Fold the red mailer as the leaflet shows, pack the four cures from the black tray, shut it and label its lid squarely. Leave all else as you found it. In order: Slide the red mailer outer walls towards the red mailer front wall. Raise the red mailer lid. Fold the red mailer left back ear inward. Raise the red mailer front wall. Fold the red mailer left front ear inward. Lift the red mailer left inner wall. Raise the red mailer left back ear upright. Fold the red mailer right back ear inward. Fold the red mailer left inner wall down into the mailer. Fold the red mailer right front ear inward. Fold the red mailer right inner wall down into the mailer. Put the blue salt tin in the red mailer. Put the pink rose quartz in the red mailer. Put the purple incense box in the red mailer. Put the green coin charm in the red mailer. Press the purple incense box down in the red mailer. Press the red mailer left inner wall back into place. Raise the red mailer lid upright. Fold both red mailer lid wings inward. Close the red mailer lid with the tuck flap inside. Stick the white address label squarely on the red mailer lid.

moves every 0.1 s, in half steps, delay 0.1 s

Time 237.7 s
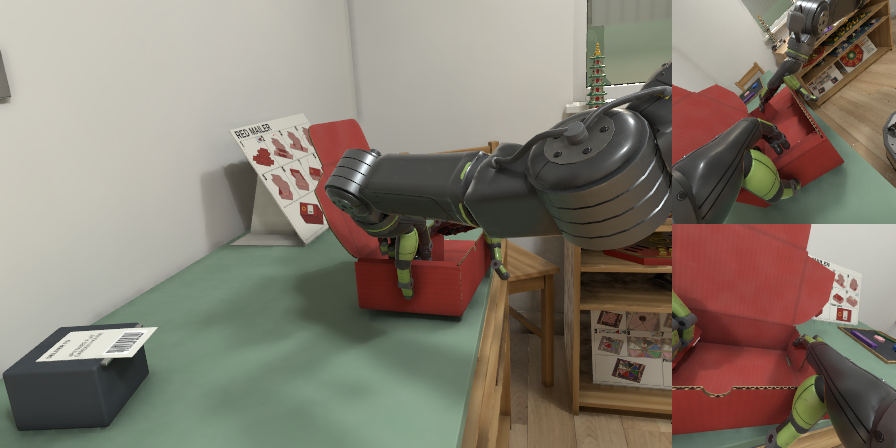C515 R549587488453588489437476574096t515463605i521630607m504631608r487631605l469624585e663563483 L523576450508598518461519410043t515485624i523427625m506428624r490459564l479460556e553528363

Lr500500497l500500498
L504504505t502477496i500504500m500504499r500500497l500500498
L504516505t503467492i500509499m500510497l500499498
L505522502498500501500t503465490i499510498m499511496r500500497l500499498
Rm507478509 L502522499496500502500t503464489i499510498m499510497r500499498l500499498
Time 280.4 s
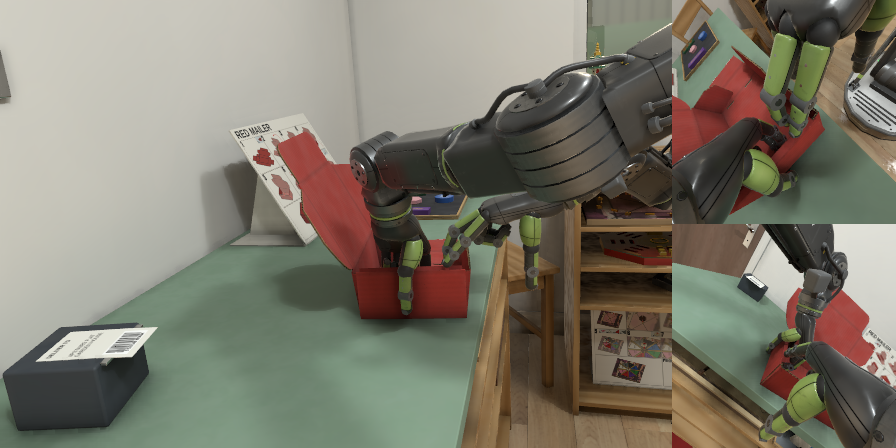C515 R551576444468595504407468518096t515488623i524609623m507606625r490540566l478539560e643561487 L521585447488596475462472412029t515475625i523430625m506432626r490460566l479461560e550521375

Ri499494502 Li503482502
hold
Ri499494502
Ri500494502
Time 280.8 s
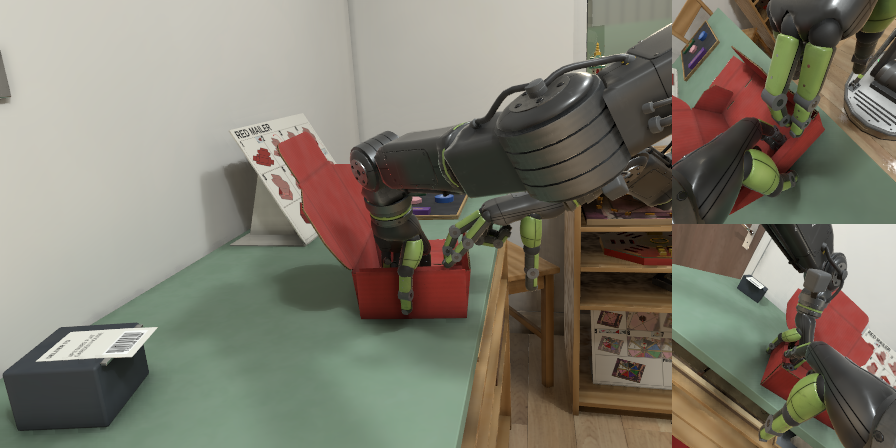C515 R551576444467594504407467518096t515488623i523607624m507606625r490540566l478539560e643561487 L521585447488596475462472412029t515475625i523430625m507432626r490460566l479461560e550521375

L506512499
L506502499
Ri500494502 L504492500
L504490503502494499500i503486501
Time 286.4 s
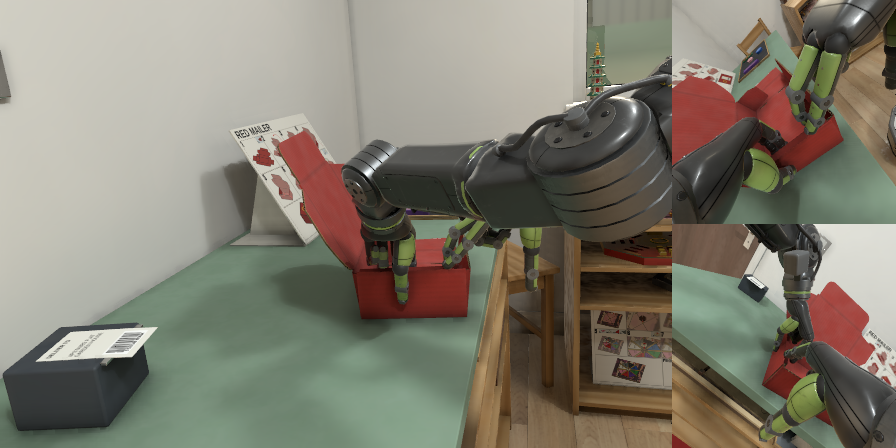C515 R551576444468595504407467518096t515488623i524608623m507606625r490540566l478539560e642561488 L518580448497600503481502402005t516466624i523446623m505446622r490456554l478458551e552526361

L504536494
Ri498499500 L504538494
hold
Lt502471487
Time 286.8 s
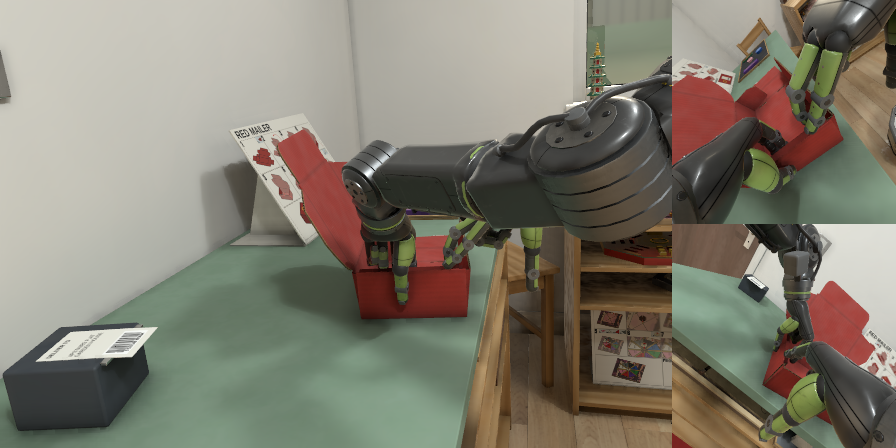C515 R551576443468595504407468517096t515488623i524609623m507606625r490540566l478539560e642561488 L518580448497600503481502402005t516466624i523446623m505446622r490457554l478459551e552526362

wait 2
Lt501478492i499504499m501504499
Lt501483494i499502500m501502500
Lt500486496i499500500m501500500
L504538494t500488497i500499500m500499500
Lt500490497i501498500m500498500
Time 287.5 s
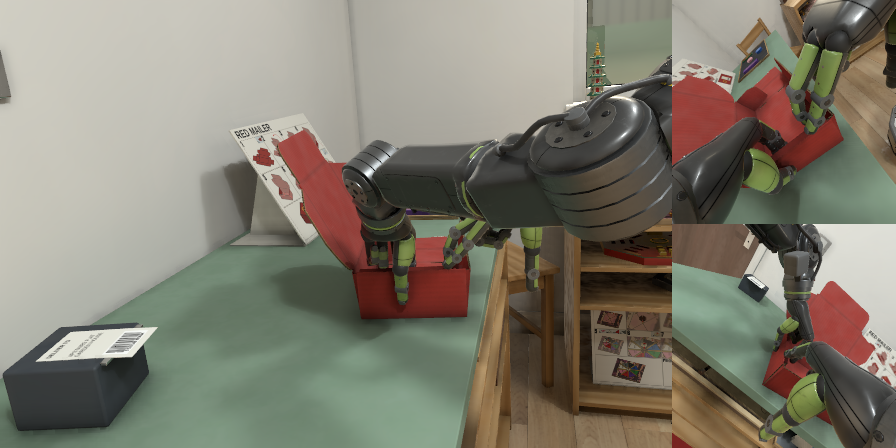C515 R551576444468595504407468518096t515488623i524609623m507606625r490540566l478539560e642561488 L518580448497600503481502402008t516468624i522445623m506446623r490457554l478459551e552526362

Ri498498500 Lt499491498i501498501m500498501
Lt499492498
Li500499501m500499501
Lt499492498i500499500m500499500r500500503l501500501
Lm500499500r500500504
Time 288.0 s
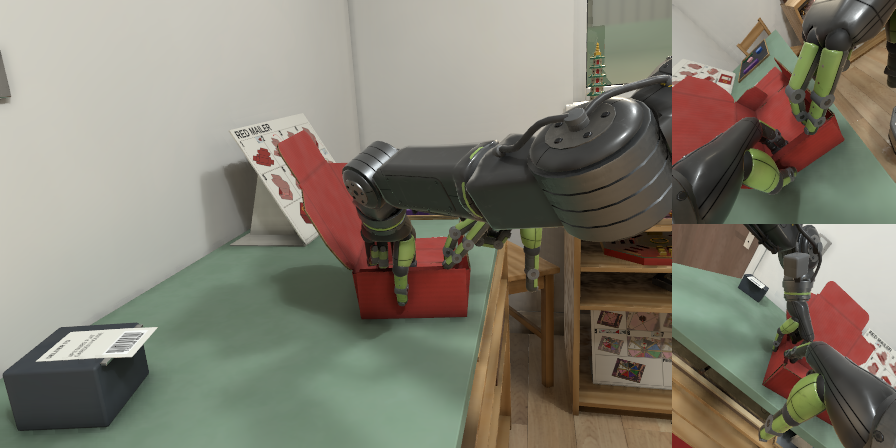C515 R551576444468595504407468518096t515488623i524609623m507606625r490540566l478539560e642561488 L518581448497600503481502402011t516469625i523442624m506443624r490457553l478459551e552526362

Lt499493498i500499500l501500502
Lr500501504
Lr500501505
hold
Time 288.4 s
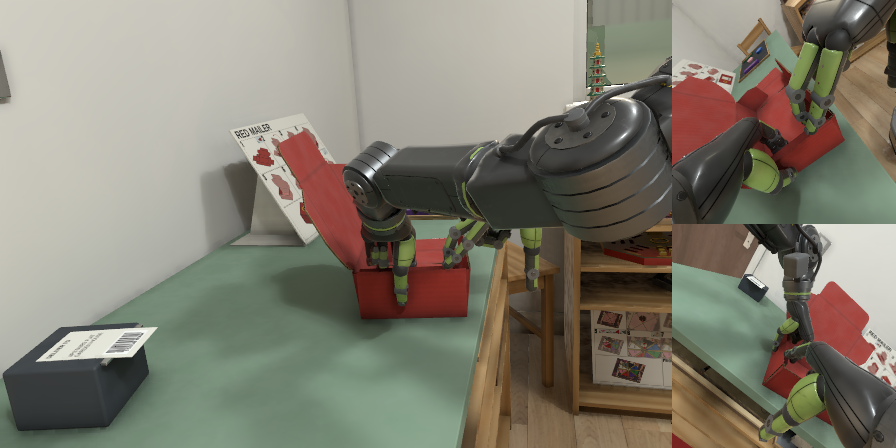C515 R551576444468595504407468518096t515488623i524608623m507606625r490540566l478539560e642561488 L518581448497600503482503402012t516469624i523442624m506443624r490458553l478460553e552526362

Ll501501501
hold
hold
hold
hold
hold
Ri498498500
hold
hold
Ri498498500
Ri498498500
Ri498498500
Ri498498500
Ri498498500
Ri498498500
Ri498498500
Ri498497500
hold
hold
hold
hold
hold
hold
hold
hold
hold
hold
hold
hold
hold
hold
hold
hold
hold
Ri499498500
hold
hold
Ri498498500
hold
hold
Ri498498500
Ri498498500
Ri498498500
Ri498498500
Ri498498500
Ri498498500
Ri498498500
Ri498498500
Ri498498500
Ri498498500
Ri498498500
Ri498498500
Ri498498500
Ri498498500
Ri498498500
Ri498498500
Ri498498500
Ri498498500
Ri498498500
Ri498498500
Ri498498500
Ri498498500
Ri498498500
Ri498498500
Ri498498500
Ri498498500
Ri498498500
Ri498498500
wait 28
R509476509
R515444517500500496500
R503440525503486496500i500501499
R487458528507472497500
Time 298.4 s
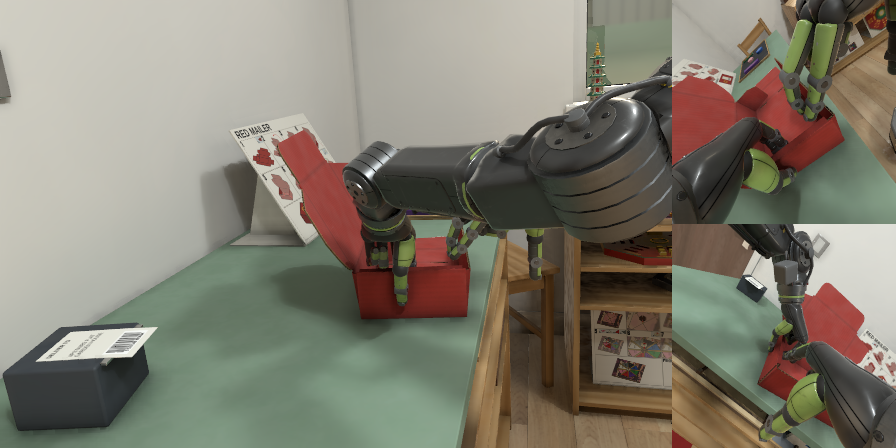C515 R553568447469595504406469514096t515488623i522603625m507606625r490540566l478539560e641559491 L518581448496600504482503402012t516469624i523442624m506443624r490458553l478460553e552526361

R478468533508466498500i502503499
R476468534508464498500
R476470534508464498500
R476472534508466498500e477452573
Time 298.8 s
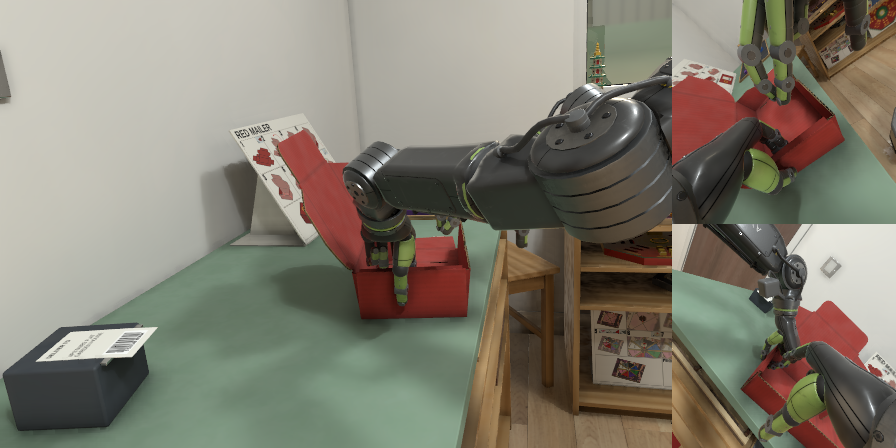C515 R548561453469595502406470487096t515488623i524603625m507606625r490540566l478539560e635552505 L518581448496600504482503402012t516469624i523442624m506443624r490458553l478460553e552526361

R475478536508466498500
R473482537508464498500
R472488540506464499500
R472492540506464499500
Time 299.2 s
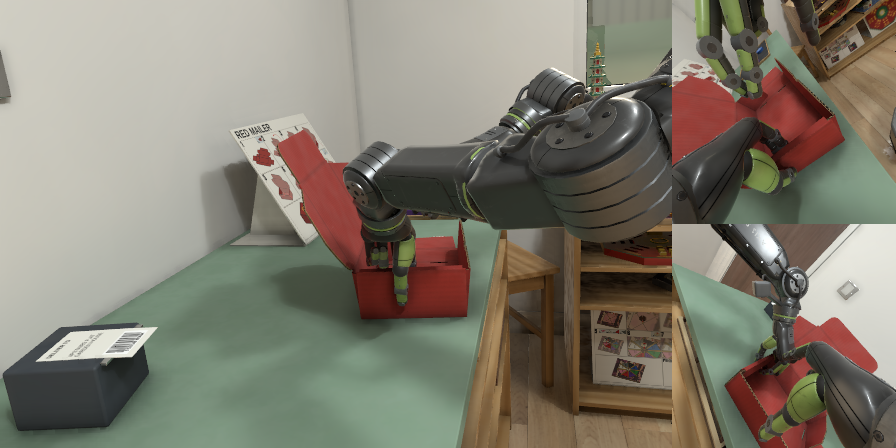C515 R544557460469595501411472464096t515488623i524603625m507606625r490540566l478539560e632541519 L518581448496600504482503402012t516469624i523442624m506443624r490458553l478460553e552526361

R471498542508464498500
R471504542508466498500
R471506541506466499500
R471508541506464499500
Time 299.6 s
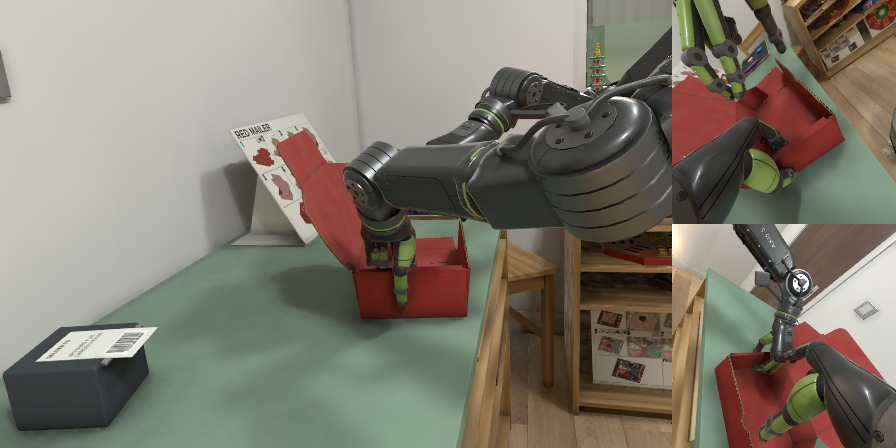C515 R538556469470595498424475440096t515488623i524603625m507606625r490540566l478539560e629530528 L518581448496600504482503402012t516469624i523442624m506443624r490458553l478460553e552526361

R471510541508464498500
R472512540508464498500
R473518537508464498500
R475526532508466498500
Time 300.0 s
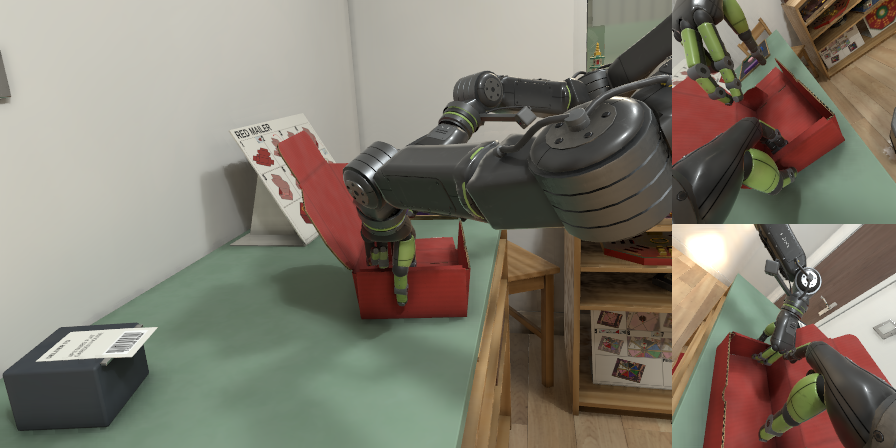C515 R533558477471596496442479421096t515488623i524603625m507606625r490540566l478539560e625524530 L518581448496600503482503402012t516469624i523442624m506443624r490458553l478460553e552526361

R480546523506472499500
R484564517504480500500
R488584508503490501500
R490586502
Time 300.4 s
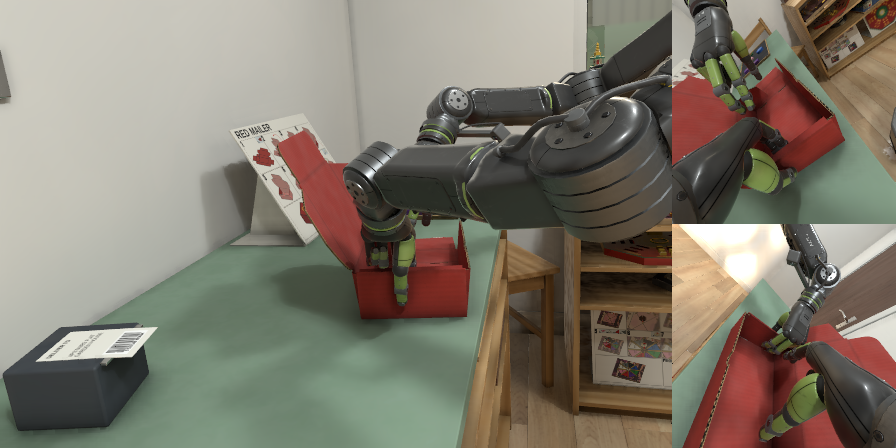C515 R529569482472596494458483411096t515488623i524603625m507606625r490540566l478539560e621527526 L518581448496600504482503402012t516469624i523442624m506443624r490458553l478460553e552526361

R496558500
R498520501500500500500
hold
hold
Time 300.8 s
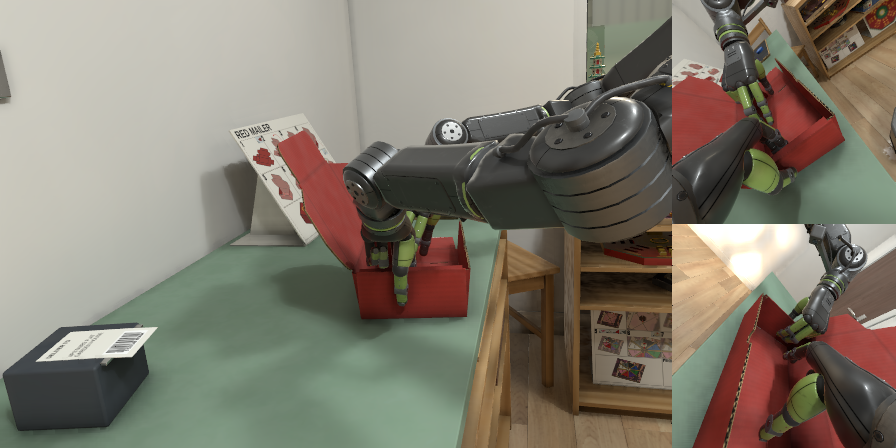C515 R528579482472596494458482411096t515488623i524603625m507606625r490540566l478539560e621530523 L518581448496600503482503402012t516469624i523442624m506443624r490458553l478460553e552526361

R497500499
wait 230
L505528491
L505518491
L505510491
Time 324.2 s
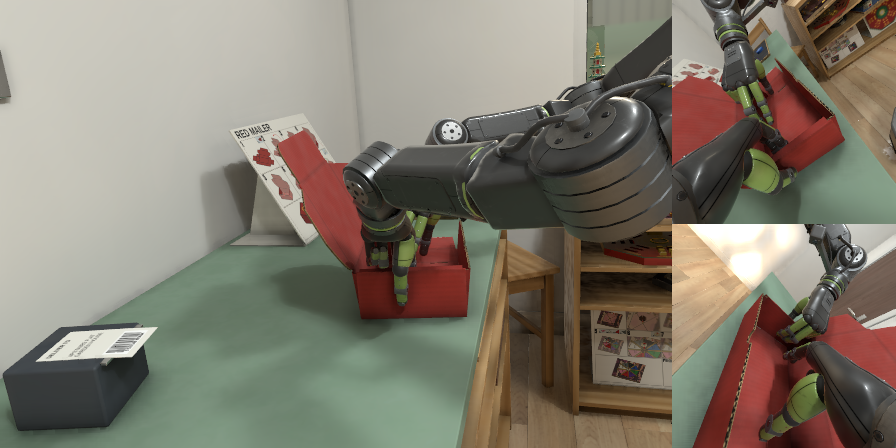C515 R528580482472596494458483411096t515488623i524603625m507606625r490540566l478539560e621530523 L518580448497600503482502402012t516469624i523442624m506443624r490458553l478460553e552526361

L506504493r500501505
L504504494
L505506496
hold
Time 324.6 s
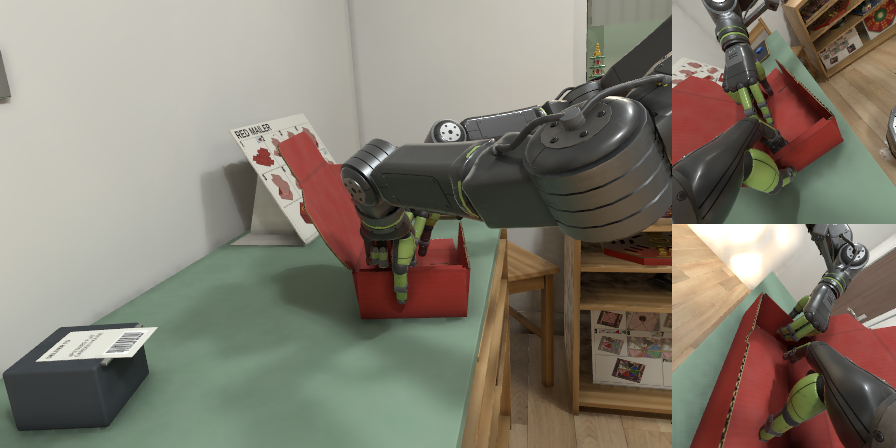C515 R528580482472596494458483411096t515488623i524603625m507606625r490540566l478539560e621530524 L518580448498600503482502402010t515468624i523442624m506443624r490458556l478460553e552526361

hold
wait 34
Lt501490498i500502500m500501500
Lt501485496i499505499m499504499r500500502
Lt502483494i499505498m499505498r500500501l500499499
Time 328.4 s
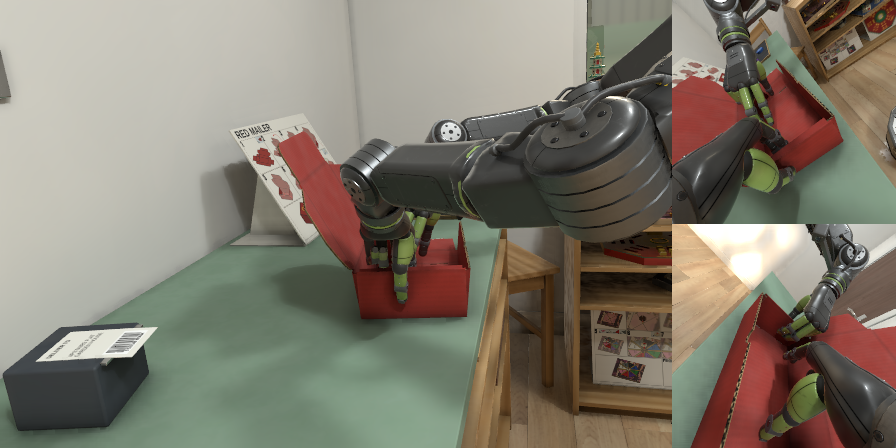C515 R528580482472596494458483411096t515488623i524603625m507606625r490540566l478539560e621530524 L518580448499600503482502402008t515466624i523443624m506444624r490458556l478460553e552526361

Lt502483494i499505498m500505498l500499498
Lr499500500
hold
hold
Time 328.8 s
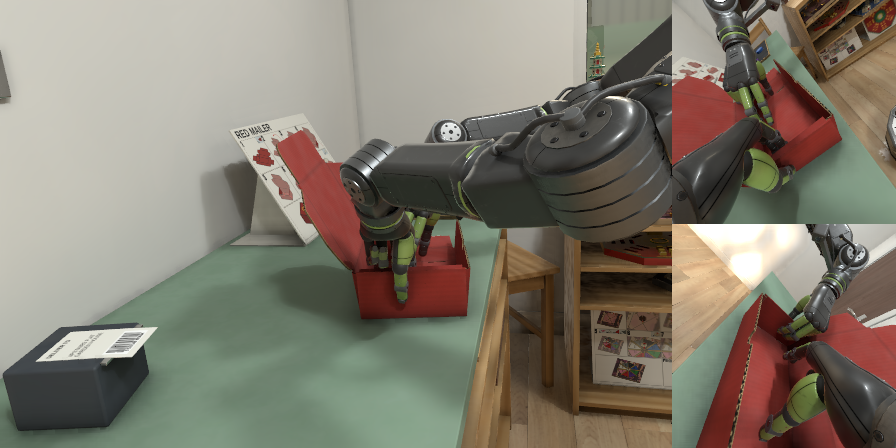C515 R528580482472596494458483411096t515488623i524603625m507606625r490540566l478539560e621530524 L518580448499600502482502402005t515465624i523444624m506445623r490457555l478459551e552526361

Lt501484495
L504512498
L504522498
L505532496
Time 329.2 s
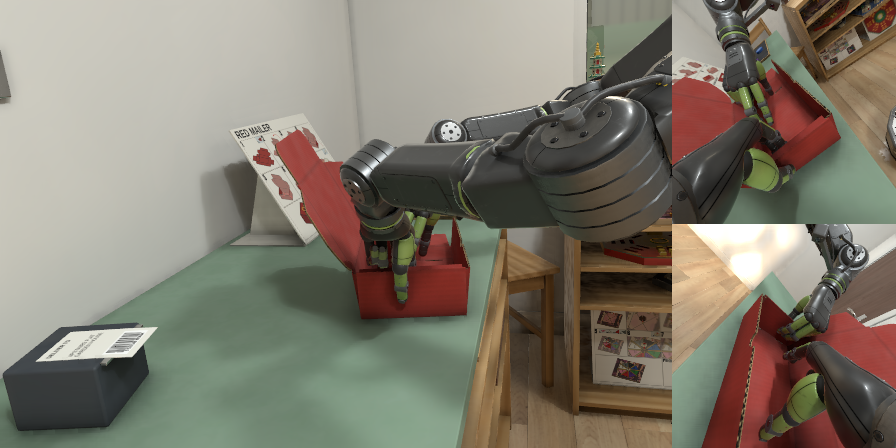C515 R528580482472596494458483411096t515488623i524603625m507606625r490540566l478539560e621530524 L518580448498600503482502402005t515465624i522445624m506446623r489457555l478459551e552526361

L505540496
L505544496
Lt501483494r500500502
L506542493
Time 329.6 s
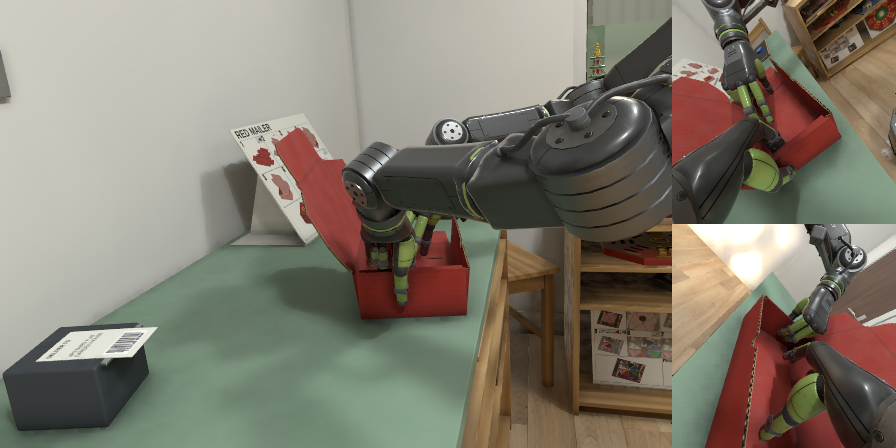C515 R528579482472596494458483411096t515488623i524603625m507606625r490540566l478539560e621530523 L518581448497600503482503402005t516467624i522446623m506447622r490457553l478459551e552526362

L506540493
hold
hold
Lt500485495i500501500m500501500
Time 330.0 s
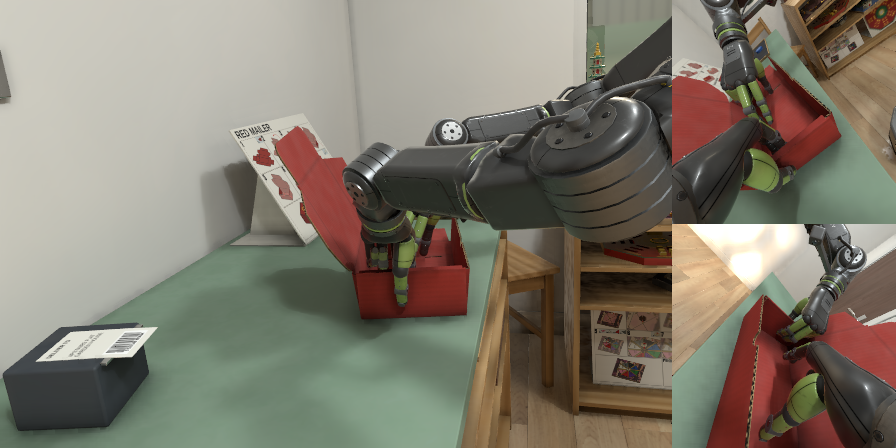C515 R528579482472596494458483411096t515488623i524603625m507606625r490540566l478539560e621530523 L518581448497600503482502402005t516467624i522446623m506447622r490457553l478459551e552526362

Lt500487496i501500500m500500501
Lt500488497m500499501
Lt500489497i500499500
L506536495498500492500t500490497m500499500
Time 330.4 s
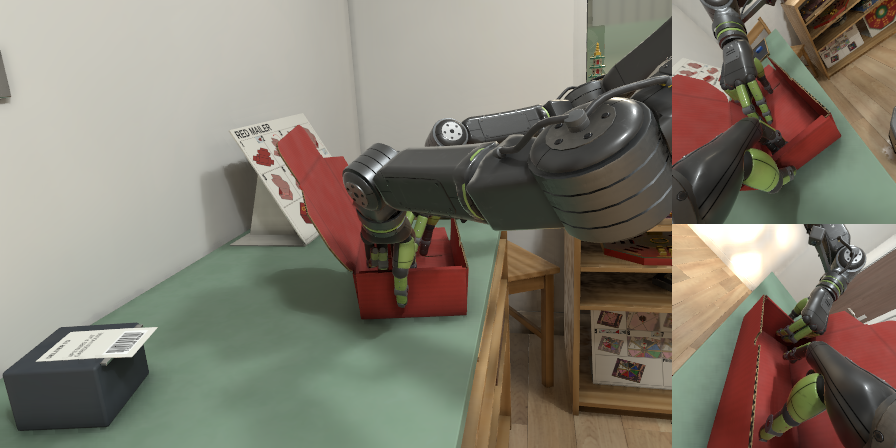C515 R528579482472596494458483411096t515488623i524603625m507606625r490540566l478539560e621530523 L518581448497600503482502402007t516467624i523445623m506446623r490457552l478459551e553527362

L506536493i500499501
hold
Lt500490498m500499501
hold
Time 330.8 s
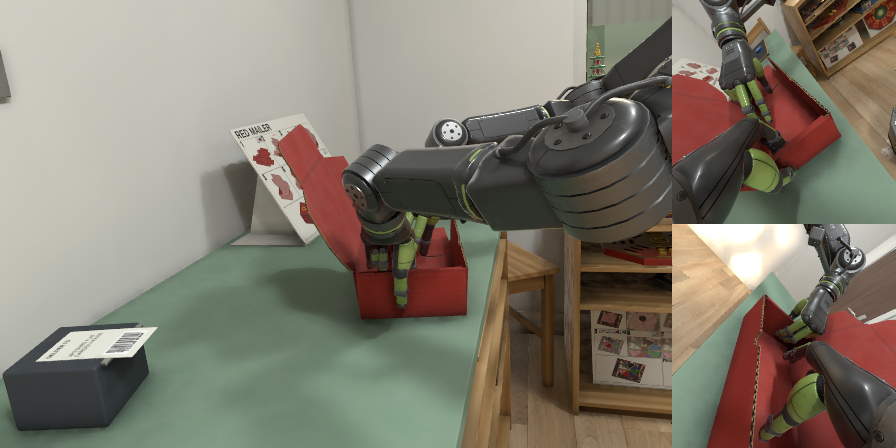C515 R528579482472596494458483411096t515488623i524603625m507606625r490540566l478539560e621530523 L518582448497600503481502402009t516468625i523444624m506445624r490458552l478459551e553527362

Lt500491498
Lr500500505
Li500499500
hold
hold
Ll501500501
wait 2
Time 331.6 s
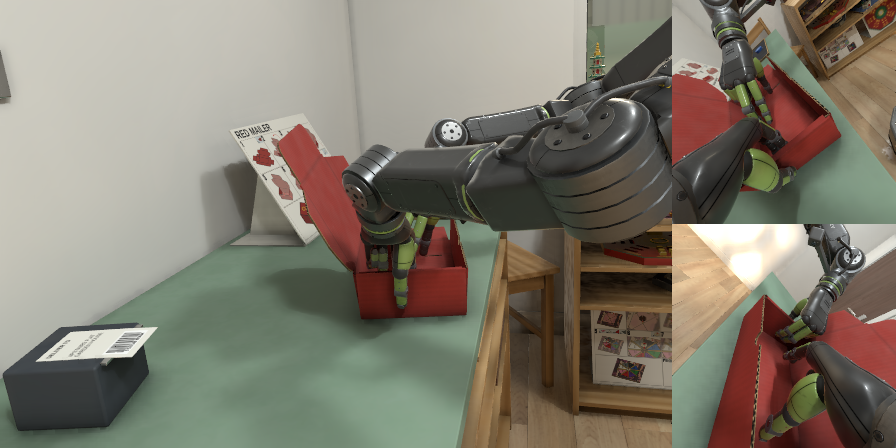C515 R528579482472596494458483411096t515488623i524603625m507606625r490540566l478539560e621530523 L518582448497600503481502402009t516468625i523443624m506445624r490458552l478459551e553527362

hold
hold
hold
hold
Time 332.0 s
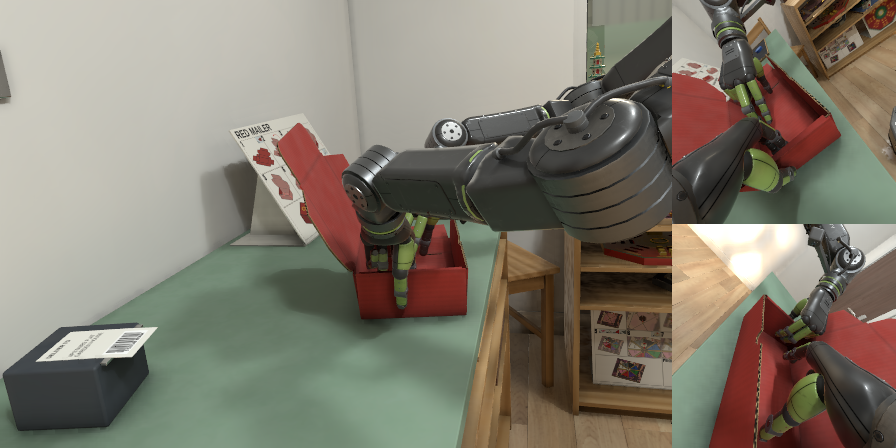C515 R528579482472596494458483411096t515488623i524603625m507606625r490540566l478539560e621530523 L518582448497600503481502402009t516468625i523443624m506445624r490458552l478459552e553527362

hold
hold
hold
hold
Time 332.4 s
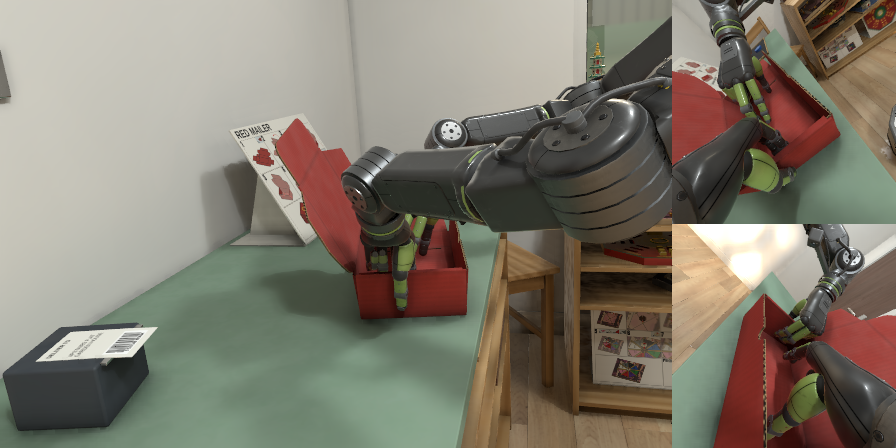C515 R528579482472596495458483411096t515488623i524603625m507606625r490540566l478539560e621530523 L518582448497600502481502402010t516469625i523443624m506445624r490458552l478459552e553527362

hold
hold
hold
hold
hold
hold
hold
hold
hold
hold
Rt501500500
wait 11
Rt502500500
hold
hold
hold
hold
hold
hold
hold
Rt501500499
hold
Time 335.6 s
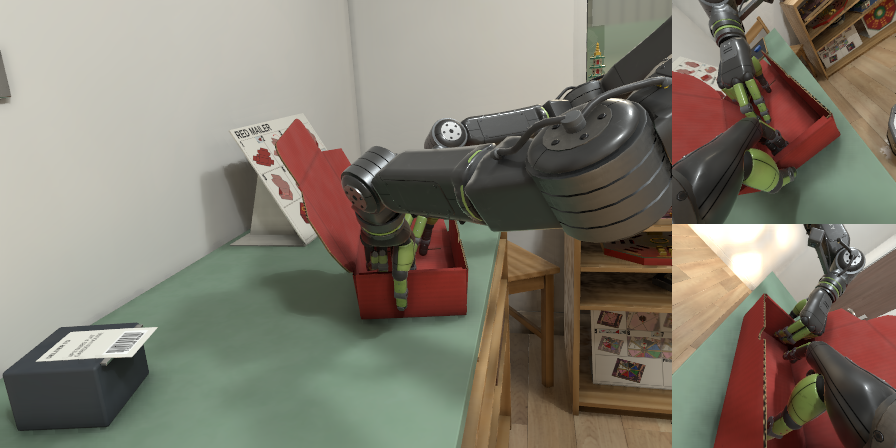C515 R528579482472596495458483411096t515488623i524603625m507606625r490540566l478539560e621530523 L518582448497600502481502402010t516469625i523443624m506445624r490458552l478459552e553527362

Rt503501499
Rt499502500
Rt502502500
Rt498503500
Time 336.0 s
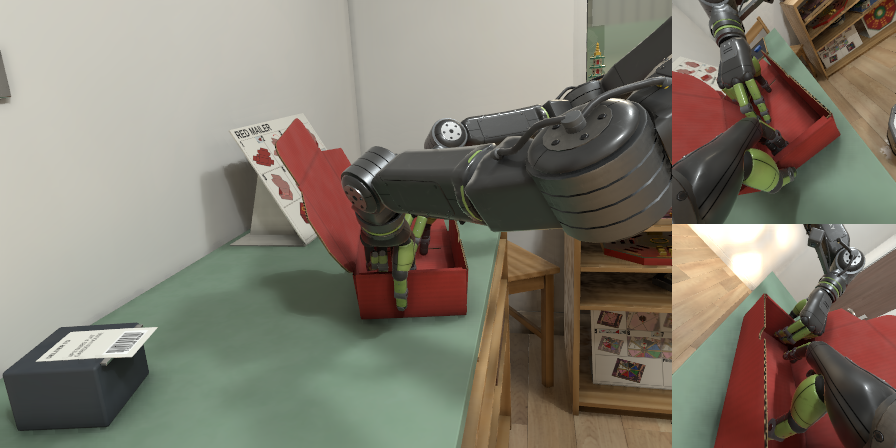C515 R528580482472596495458483411096t516488622i524604625m507606625r490540566l478539560e621530523 L518582448497600502481502402010t516469625i523443624m506445624r490458552l478459552e553527362

Rt499504501
Rt503503501
Rt502502501
hold
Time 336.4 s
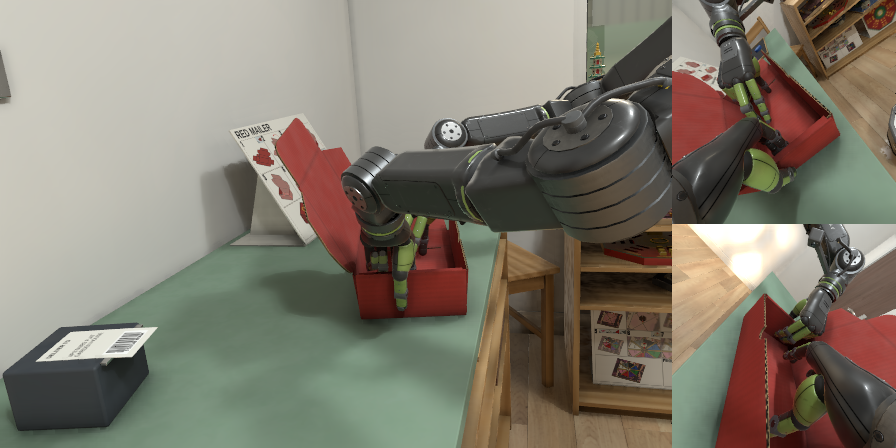C515 R528580482472596495458483411096t516491622i524604625m507606625r490540566l478539560e621530523 L518582448497600502481502402010t516469625i523443624m506445624r490458552l478459552e553527362

Rt502501500
hold
Rt498501500
Rt501500500
Rt503500500
Rt502500500
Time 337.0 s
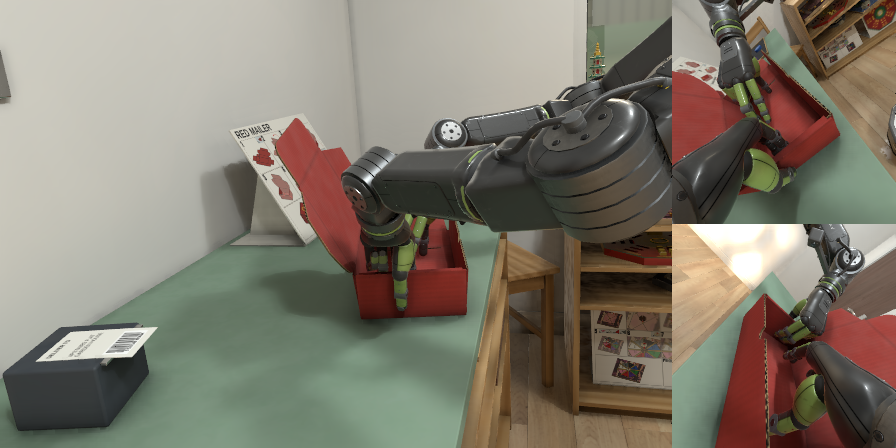C515 R528579482472596495458483411096t518491622i524604625m507606625r490540566l478539560e621530523 L518582448497600502481502402010t516469625i523443624m506445624r490458552l478459552e553527362

Rt500500501
hold
Rt497501500
Rt501500499
Rt501500499
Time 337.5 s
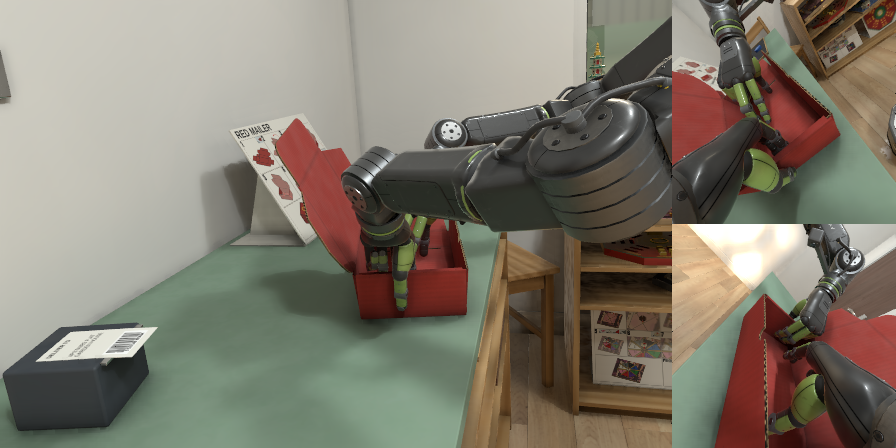C515 R528579482472596495458483411096t516492623i524604625m507606625r490540566l478539560e621530523 L518582448497600502481502402010t516469625i523443624m506445624r490458552l478459552e553527362

Rt500500501
Rt498501500
Rt502500500
Rt502500500
Rt500500501
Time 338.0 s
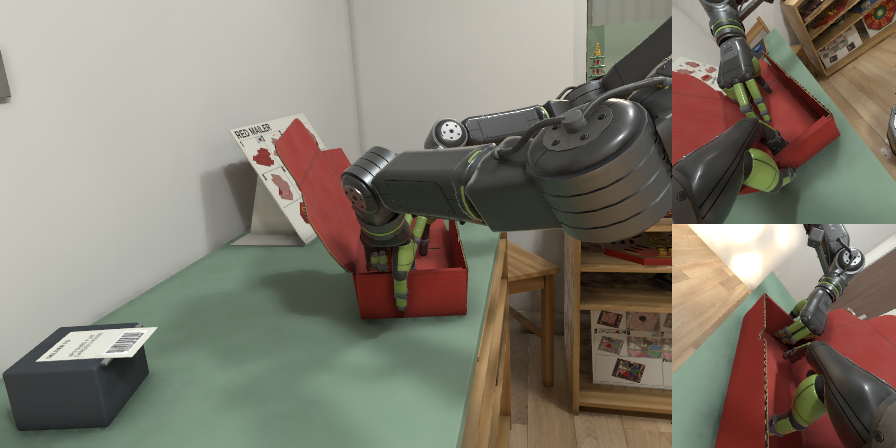C515 R528579482472596495458483411096t517492623i524604625m507606625r490540566l478539560e621530523 L518582448497600502481502402010t516469625i523443624m506445624r490458552l478459552e553527362

Rt497501500
Rt501500499
hold
Rt498500500
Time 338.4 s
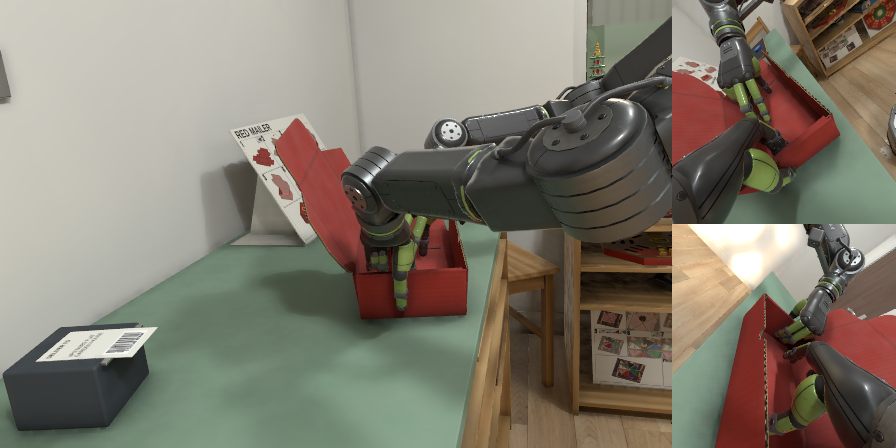C515 R528579482472596495458483411096t517492622i524604625m507606625r490540566l478539560e621530523 L518582448497600502481502402010t516469625i523443624m506445624r490458552l478459552e553527362

Rt502500500
L506522495
Rt502500500 L506516495
Rt497500500 L506512495
Rt501500500 L507506497
